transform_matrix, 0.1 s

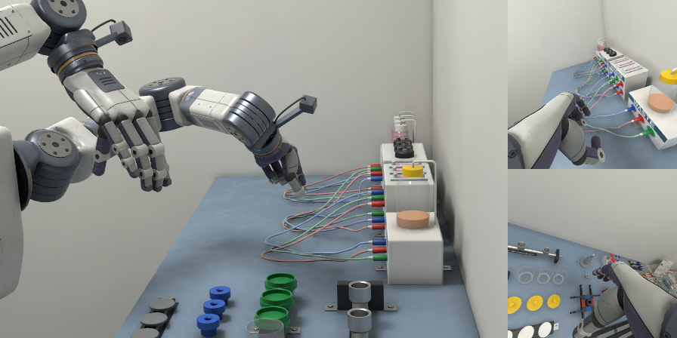R 444 77 345, 0 0 -100, 100 0 0, 96, tips 15 -12 123, 21 106 124, 4 106 125, -13 107 122, -28 104 102. L 343 600 172, 29 28 -92, 59 -80 -6, 26, tips 17 -18 106, 16 -75 108, 6 -43 74, -10 -40 66, -21 -39 60. Base. Camera 1240 -638 614, -61 75 -25, 78 62 -5
right matrix: -0.001 1.000 -0.001 0.444 1.000 0.001 0.000 0.077 0.000 -0.001 -1.000 0.345; gripper: 0.096; thumb: 0.015 -0.012 0.123; index: 0.021 0.106 0.124; middle: 0.004 0.106 0.125; ring: -0.013 0.107 0.122; little: -0.028 0.104 0.102
left matrix: 0.752 0.592 0.289 0.343 0.525 -0.804 0.279 0.600 0.398 -0.058 -0.916 0.172; gripper: 0.026; thumb: 0.017 -0.018 0.106; index: 0.016 -0.075 0.108; middle: 0.006 -0.043 0.074; ring: -0.010 -0.040 0.066; little: -0.021 -0.039 0.060
base: 0.000 0.000 0.000

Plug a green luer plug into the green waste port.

done
